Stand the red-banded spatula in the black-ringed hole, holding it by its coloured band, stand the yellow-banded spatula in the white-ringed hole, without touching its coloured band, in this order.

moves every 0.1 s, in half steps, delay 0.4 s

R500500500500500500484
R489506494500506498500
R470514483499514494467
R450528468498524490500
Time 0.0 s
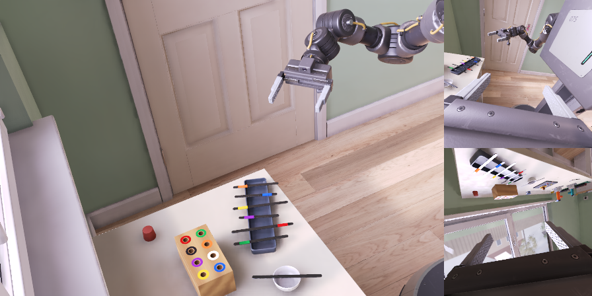C539 R522686507455522413589502455110e605698586 L598669396483527595598496519110e662682312

R436540456498534486478
R428552440499542480500
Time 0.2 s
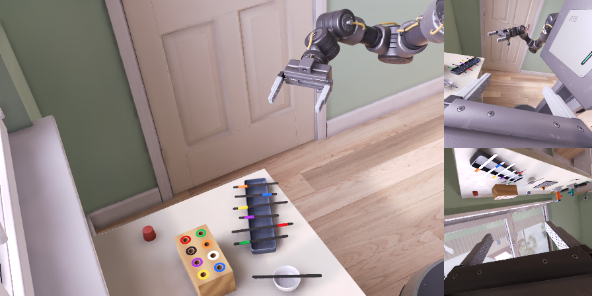C539 R521686507454523414589502453097e605698586 L598669396483527595598496519110e662682312

R428562428500548476482
R440570418503550470500e441564394
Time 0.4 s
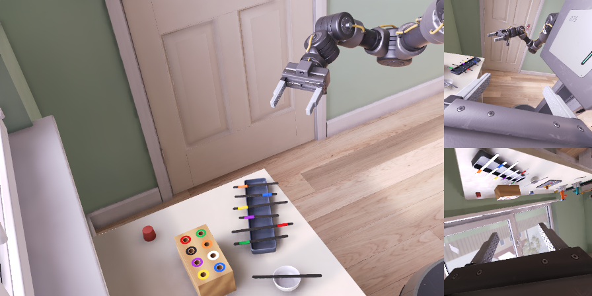C539 R518687505451523416586500449077e604699585 L598669396483527595598496519110e662682312

R455576410505548468481
R476574405509546467500
